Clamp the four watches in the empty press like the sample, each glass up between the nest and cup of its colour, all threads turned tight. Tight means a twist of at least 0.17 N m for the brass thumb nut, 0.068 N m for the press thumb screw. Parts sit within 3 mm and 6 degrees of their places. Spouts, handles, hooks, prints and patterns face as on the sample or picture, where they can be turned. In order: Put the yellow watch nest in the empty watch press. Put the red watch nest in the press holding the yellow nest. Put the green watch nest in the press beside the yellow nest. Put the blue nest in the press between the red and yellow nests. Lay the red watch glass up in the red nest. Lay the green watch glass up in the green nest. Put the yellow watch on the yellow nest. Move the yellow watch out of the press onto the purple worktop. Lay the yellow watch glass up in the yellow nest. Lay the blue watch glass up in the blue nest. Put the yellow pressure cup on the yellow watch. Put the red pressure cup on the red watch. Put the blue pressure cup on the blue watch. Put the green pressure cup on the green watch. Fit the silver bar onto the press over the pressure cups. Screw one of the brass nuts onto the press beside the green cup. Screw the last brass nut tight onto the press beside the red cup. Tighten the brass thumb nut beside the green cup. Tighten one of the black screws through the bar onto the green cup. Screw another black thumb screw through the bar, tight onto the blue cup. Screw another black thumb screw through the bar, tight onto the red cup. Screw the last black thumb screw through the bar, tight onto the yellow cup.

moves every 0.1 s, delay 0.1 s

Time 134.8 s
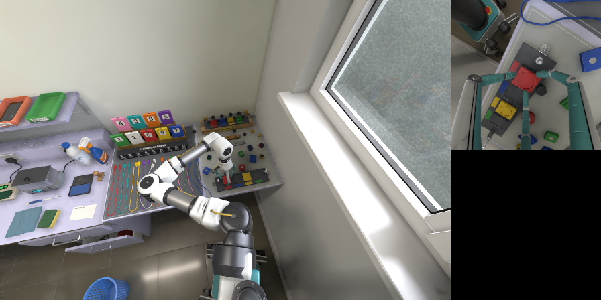C556 R502738357507599487478514597050t500469699i528517699m473515699e422673317 E416556

R501503499
hold
R500500499i489495497m512496497
hold
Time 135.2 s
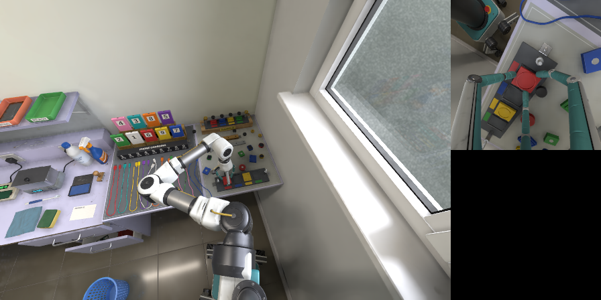C556 R502740357508599487478514597050t500469699i528517699m473515699e423674317 E416556

R499499499
Rt500504499i492496498m509497498
R500499500t500501500i497499500m503499500
Rt500499500i500501500m499500500
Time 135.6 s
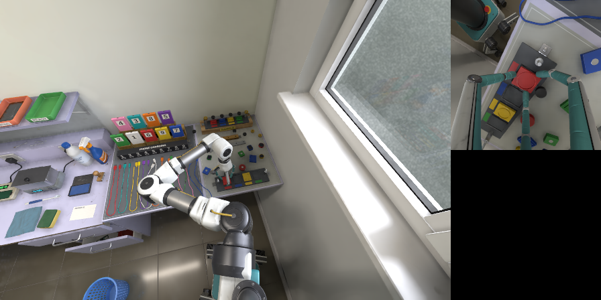C556 R502740357508599487478514597051t500469699i528517699m473516699e422674316 E416556

Rt500499500i501501500
Rt500498500i501501500m499501500
Rt500498500i501501500m499501500
Ri501501500m499501500
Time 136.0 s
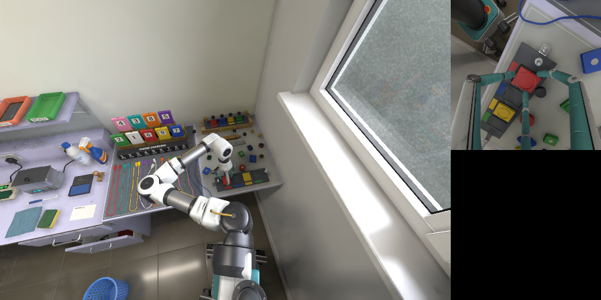C556 R502740358508599487478514597055t500467699i530518699m471517700e422674317 E416556

Ri501500500
Rt500499500m498501500
hold
Rt500499501
Rt500499501
hold
Rt500497500i503501500m498501500
R500495501501501500500
R499491506i502501500m498501500
